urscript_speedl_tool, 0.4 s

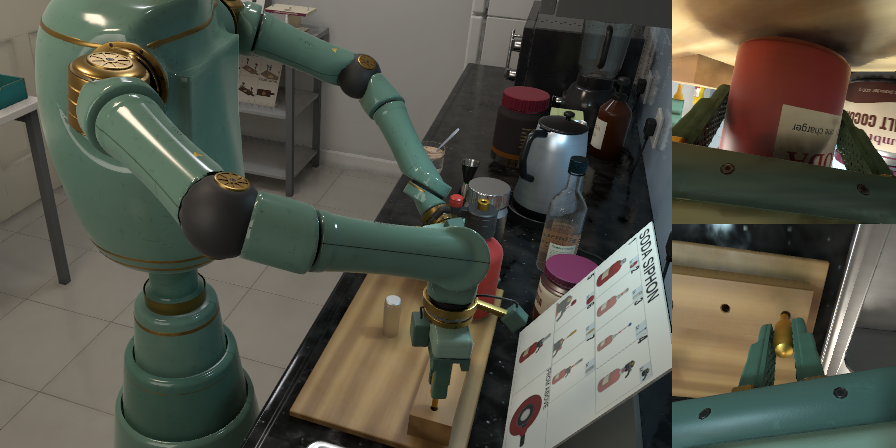R 166 641 680, 1 100 1, 1 1 -100, 17. L 267 675 974, 32 48 -82, 93 -1 36, 92. Base. Camera 740, 2 50 87, 100 -4 0

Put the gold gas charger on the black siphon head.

speedl(in_tool([0.026, -0.142, -0.152, 0.01, -0.01, -0.13]), a=5) # right
rq_move(255) # right
speedl(in_tool([0.029, -0.070, -0.053, 0.00, 0.00, 0.00]), a=5) # left
rq_move(65) # left
set_base([0.000, 0.000, 0.000])
